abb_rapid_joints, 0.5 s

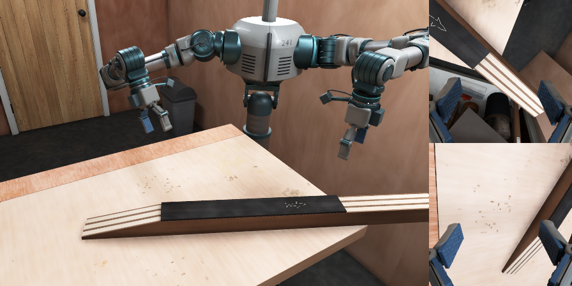R joints 30 67 -10 121 92 -93 80, 413 -322 1106, 23 38 -89, 61 66 44, 96. L joints 113 40 -106 92 -73 89 -76, 514 206 1148, -1 1 -100, -81 58 1, 96. Torso joints 436. Camera 1292 -97 1601, -86 -6 -51, -8 100 3
T_ROB_R: MoveAbsJ [29.5,67.5,-9.7,120.8,92.3,-92.7,80.5], vmax, fine, tool0;
T_ROB_R: g_MoveTo 96.0;
T_ROB_L: MoveAbsJ [113.4,39.9,-105.8,92.3,-72.5,89.2,-76.1], vmax, fine, tool0;
T_ROB_L: g_MoveTo 96.0;
Set_torso [436.4];

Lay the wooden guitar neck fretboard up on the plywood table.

T_ROB_R: MoveAbsJ [59.9,47.3,-41.2,102.1,77.1,-102.6,102.9], vmax, fine, tool0;
T_ROB_L: MoveAbsJ [110.8,41.3,-109.1,89.2,-74.7,85.4,-60.3], vmax, fine, tool0;
